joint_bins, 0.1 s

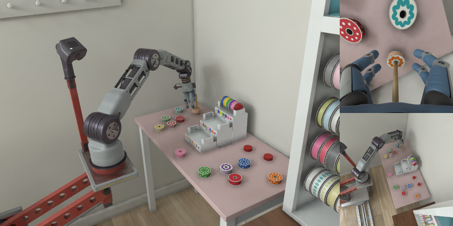R joints -30 54 63 -10 59 -16, 950 339 74, 13 -10 -99, 62 79 0, 76, tips 19 -46 147, 18 46 146, -18 46 147, -18 -46 147. Torso joints 366. Base. Camera 84 -1174 856, 38 81 -44, 89 -45 -6

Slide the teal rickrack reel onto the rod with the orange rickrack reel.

126 128 129 134 128 113 155 128 128 128 128 128 128 128 128 128 128 128 128 128 128 128 128
